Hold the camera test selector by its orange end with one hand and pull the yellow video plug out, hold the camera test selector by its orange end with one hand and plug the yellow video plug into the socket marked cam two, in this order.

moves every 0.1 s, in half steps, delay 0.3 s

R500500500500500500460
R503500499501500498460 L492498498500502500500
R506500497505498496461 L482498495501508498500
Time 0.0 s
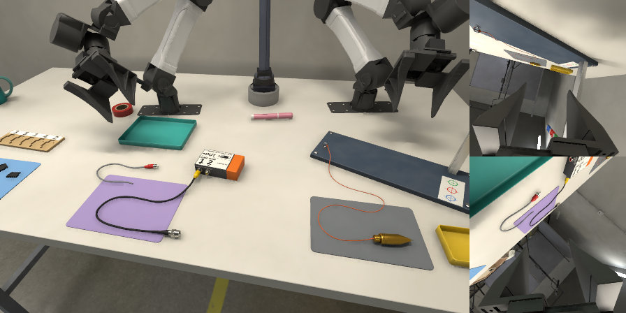C538 R433576389527544414584446499075 L597577383476550417596500473075

R515498495510498494500 L460496489504518498500
R522496490514496492500 L438492483506526494500
R528494488514494492500 L420490479506534494500
R529494486517494491500 L411492479507538492500
R531496486519494490500 L405494480507540492500
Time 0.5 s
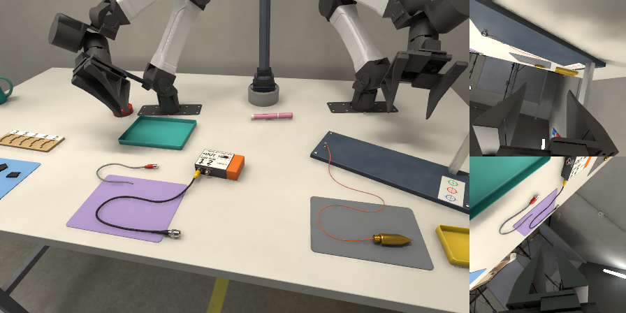C538 R435576388530547417583444498021 L592577382470552420594500465075

R531498486519496490500 L402496483505540491500
R531500486520496493500 L402502483507540492500
R531502486520494493500 L403504481505542491500
R532502484519494495500 L402504478505542491500
R534504485519494495500 L399504479504542493500
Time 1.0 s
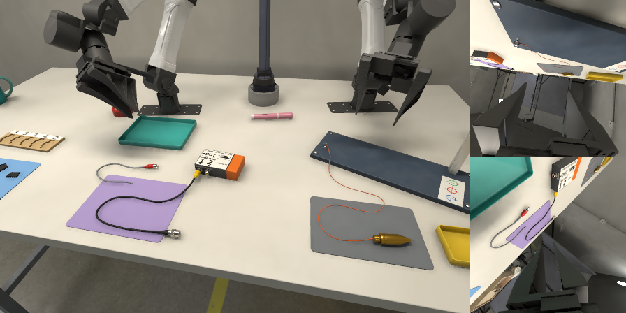C538 R442576385538555425578438494021 L570577378451559436578497438075

R534506485521496496500 L401506480504542493500
R534508485523496497500 L407508481504542493500
R534510485522496499500 L410510483505542491500
R534510485520494498500 L411512486505542491500
R531512486522494499500 L411516490504542493500
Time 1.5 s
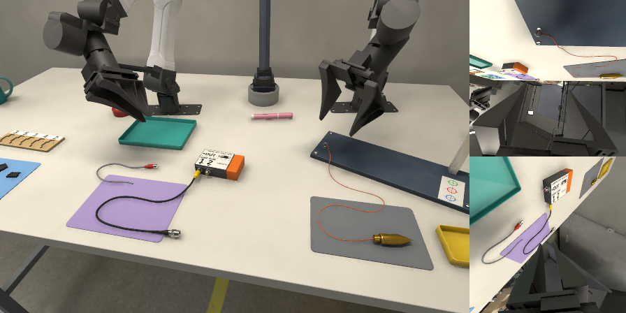C538 R450577381544564437576436487021 L547578373436564458553497415075

R530514487521494500500 L414516492504542493500
R530516487521494503500 L420518491504542493500
R530520487521496503500 L423518490504542493500
R529520489521496503500 L431520492504542493500
R528522491520496505500 L435518497504542493500
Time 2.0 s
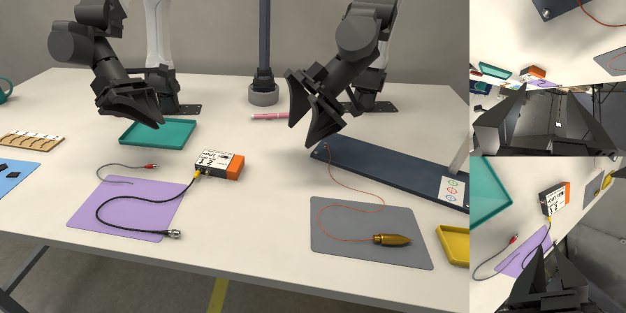C538 R458580378548573451576438481021 L527581370430569483521497402075

R527520490519494506500 L438518499504542493500
R525522489519494506500 L443520502503540495500
R522520490518494505500 L452520503503536495500
R518518492515496506500 L461518503503532495500
R513512494510498506500 L473514503502524497500
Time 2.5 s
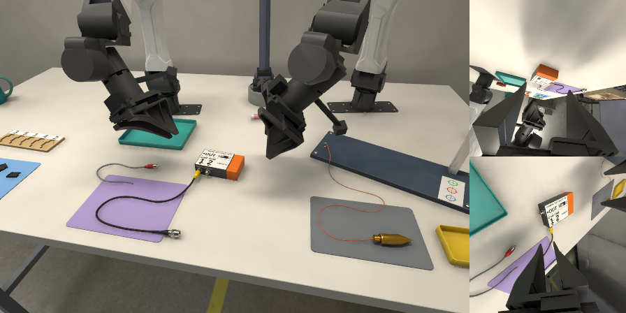C538 R465584376547582466579444474021 L511585368432573508487498401075

R507508495509498505500 L482510503501516498500
R505506496
L495504501502504501500
hold
hold
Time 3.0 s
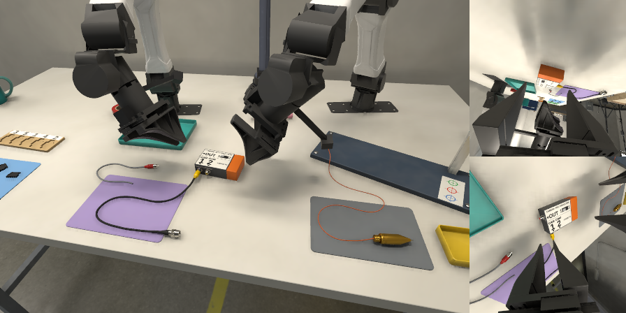C538 R468588375544586476582450472021 L504588368437575521468500405075

hold
R505508487 L492512502499502497500
R509518475499498502500 L486524504497502498500
R517532459500496504500 L474540506495504497500
R522542453500494504500 L464552507492504498500
R525542457 L461556508
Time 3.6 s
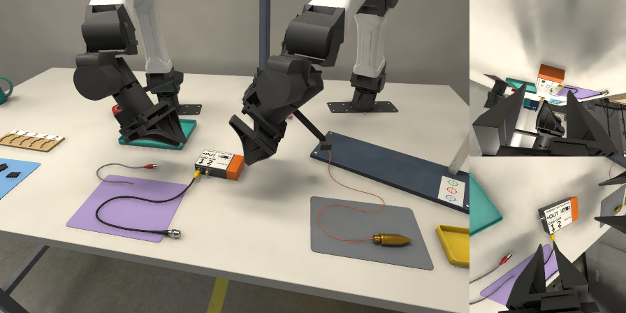C538 R468588374544586476582450471021 L503588368437575522467500406075

R521536471501498503500 L466552511497502498500
R513526485 L474538508
R508518493502500501500 L484528507
R505512496 L493518505
hold
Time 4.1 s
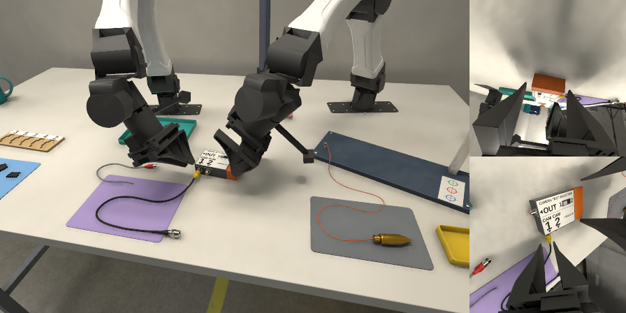C538 R473597366543587478584452474021 L496598370438576520465496407075

hold
hold
L501504503498498496460
L499498502496498495460
L499498502498500496460
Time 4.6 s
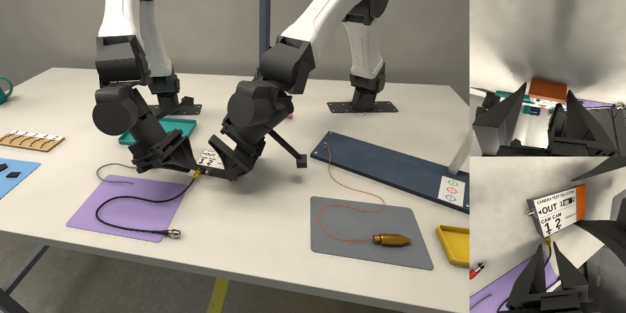C538 R474599365543588479584452474021 L493601370438576520464495407075

L499498502499500497490
L499498502499500497490
L500498500498500499490
hold
hold
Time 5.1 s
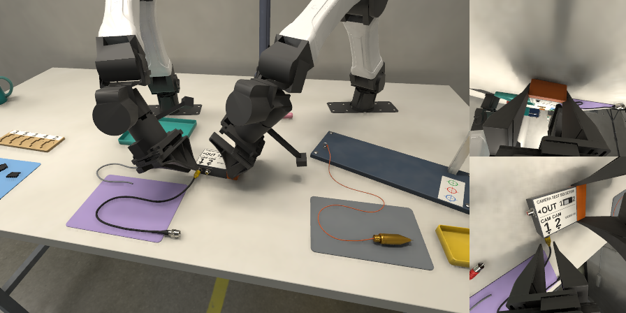C538 R474599365543588479584452474021 L493601370439577518465495407060

hold
R505508499500500500500
R511512497499500497500
R514518496
R514520496499498497500
R511518497
R507514500
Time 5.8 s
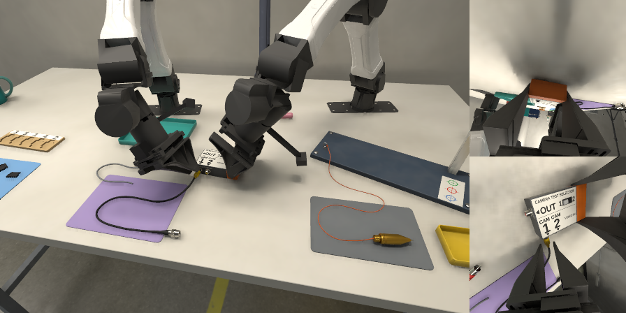C538 R475600364544587478584451474021 L493600370440578518465495407060

hold
hold
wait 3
R501502503501502498479 L507508504500500496500
R497502501501504498500 L513518505502498492500
L518524505502498489500
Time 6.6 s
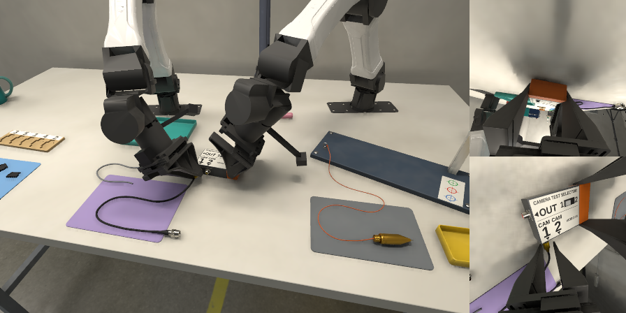C538 R477602363545587478583451475021 L493600370440578518465495407060

L520528509503498488500
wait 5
R495496481492500502500 L547560527510498474500
R486490453481502505500 L573590549522498457500
R473472395457506510500 L611614592538502439500
R457446330431510516500 L645632636554506422500
R436410274403516520500 L669636671567508412500
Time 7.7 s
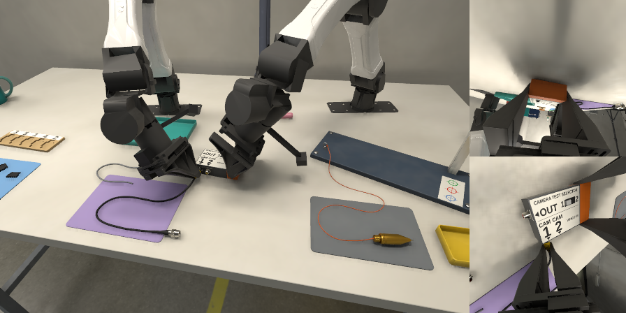C538 R476603363544587477583451474009 L494601371440578518465495406060

R419380239382520520500 L685636696576510403500
R442406333418510506500 L677634671567504407500
R480468451468498495500 L664634629553500413500
R520530553521488484500 L629626565529492429500
R546566616554482478500 L596610514511486444500
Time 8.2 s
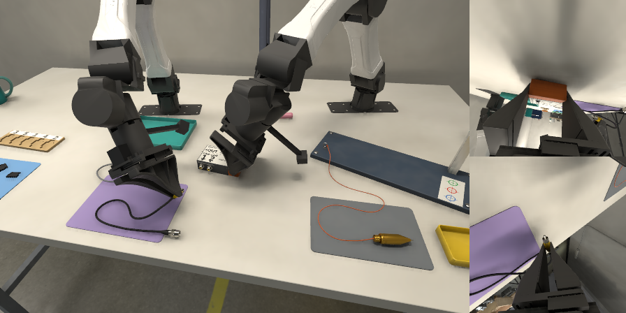C538 R467593335534573441587451490009 L496602376444579526461502408060

R551572649574484476500 L568592490502486460500
R550562646575488478500 L539568476497488473500
R540538604553494484500 L520546470493488484500
R525520556528498491500 L506528466491490492500
R512506519 L507524472492492493500
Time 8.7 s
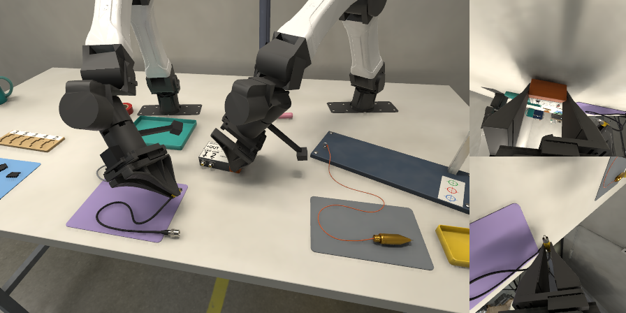C538 R471597345547575454581442488009 L496601376444579525462502408060

R505504507505500499500
L509526484
L510526487498496492500
hold
hold
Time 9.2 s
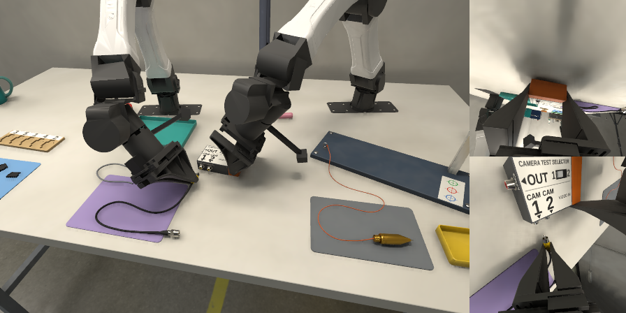C538 R476602358554580474577441476009 L495601373442579521464498407060

R511504502503500499500
R517506503
R520504505503502499500
R519500506
R515502511503502499500
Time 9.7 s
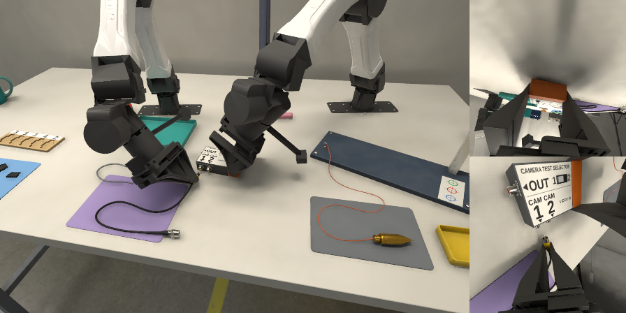C538 R477602359554581476577441475009 L495601372442579521464498407060

R513500510
hold
hold
hold
hold
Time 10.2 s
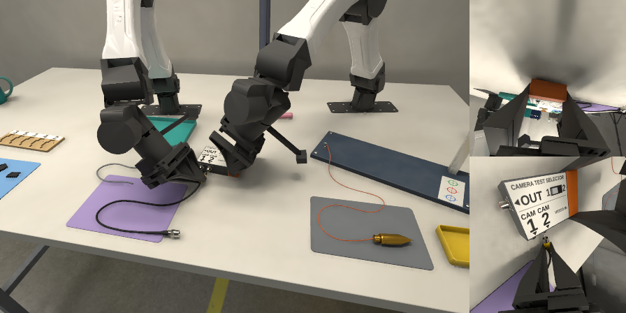C538 R480603360554581477576441473009 L495601372442579521464498407060

hold
hold
R501498503503502499500
R501498505
R505498507504502500500
R503498506
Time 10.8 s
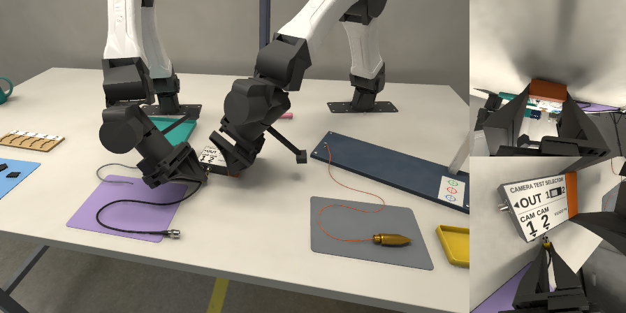C538 R480603360554581477576441473009 L494601372442579521464498407060

R505498512505500499500 L510524490498496492500
R505500519508498498500 L511524485496494491500
R509508528514498496500 L514526480
R511514541518496497500 L516528477493492492500
R511506541519496495500 L517532478493492489500
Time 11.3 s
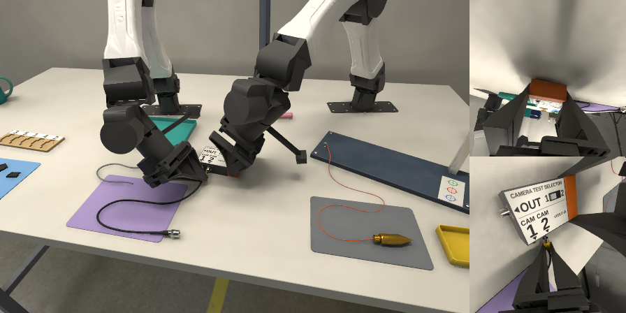C538 R481603361554581478576442471009 L494601372442579520464497407060

R508494542518498492500 L518536476
R509492537 L520536477492492486500
R508492534 L520536477
R511500536515496495500
R513508537516496496500
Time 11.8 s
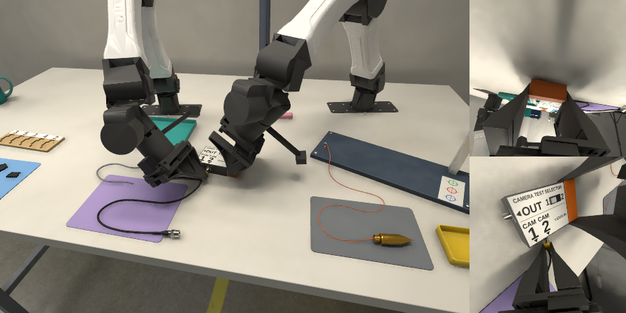C538 R481603363555581480575442469009 L494601372441579520464497407060

R511510536
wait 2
R514504545516496496500 L528546475494490483500
R517500558517494494500 L537556473491488479500
R525500593527490493500 L547570458487484474500
R535500640545486489500 L561582434479478467500
R547490719589482482500 L565582383461468468500
R555476790630480478500 L567578335443458470500
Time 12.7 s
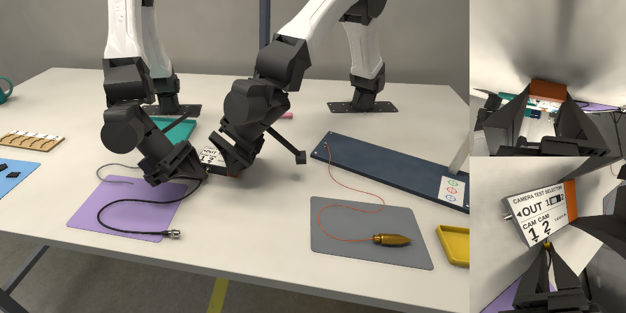C538 R481603363555581479575441470009 L494601371442579520464497407060

R552470795634478483500 L567574326441454471500
R548464790631476490500 L566574325
R545462791629476496500
R541468777626480498500 L562572332444456473500
R531490700595486504500 L552570378459466474500
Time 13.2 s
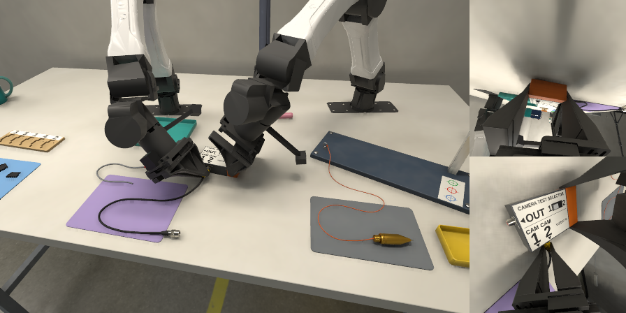C538 R482603367554582481577443471009 L495602371442579519464496407060

R516510608555490509500 L539562421475476479500
R508516555530492508500 L525546445483482486500
R499512509509496508500 L513532466491488492500
R490504465491500508500 L515532490499492490500
R481498433476504509500 L519534511507496488500
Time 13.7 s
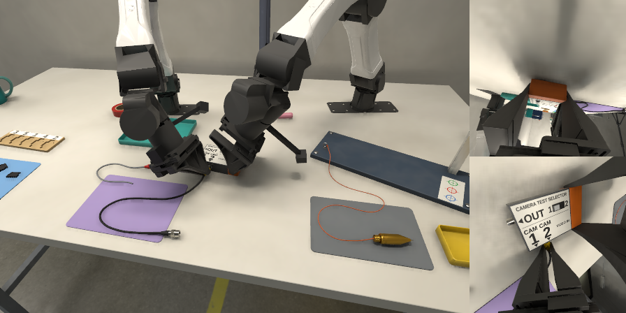C538 R482603367542589481584454470009 L495601373442579521463498407060

R481496433473506510500 L521536519510498487500
R485498445479504509500 L522534517510498487500
R492504474492502507500 L513522505505498491500
R498508499502498504500 L504512493499496497500
R497510505504500505500 L501510494499498497500
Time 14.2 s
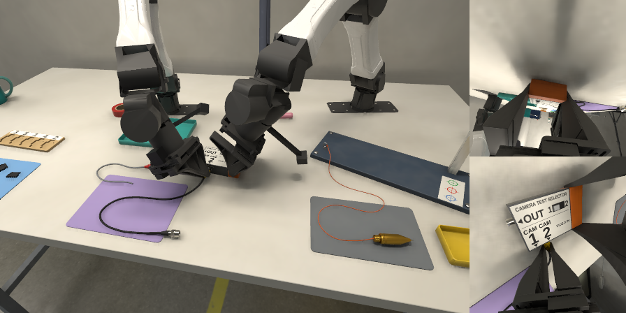C538 R481603363540589478585455472009 L494601372441578520464497407060

L500510496
hold
R494512503502500504500 L500508496498498499500
L501508494
hold
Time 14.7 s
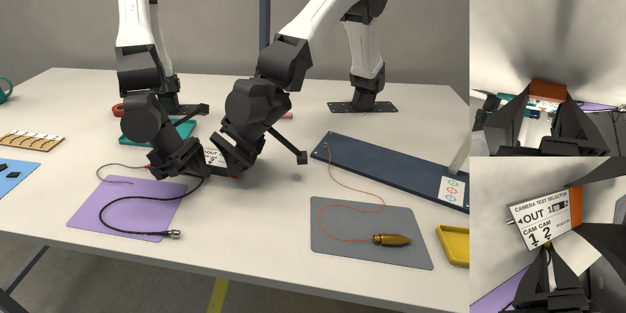C538 R481603363541589479585455472009 L494601371441578519464496407060

R497510505
R495510504502500504514 L500508496498498499515
hold
hold
hold
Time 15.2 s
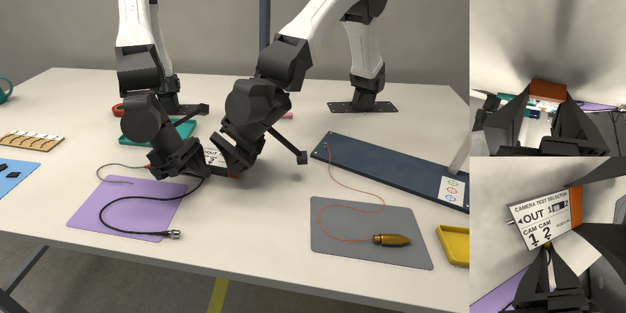C538 R481603363541589479585455472009 L494601371441578519465496407060

hold
R492498502500500504500 L503494490497500501500
R487482499498502503500 L504476484495500504500
R484458504 L514454483
R476438509 L525434484
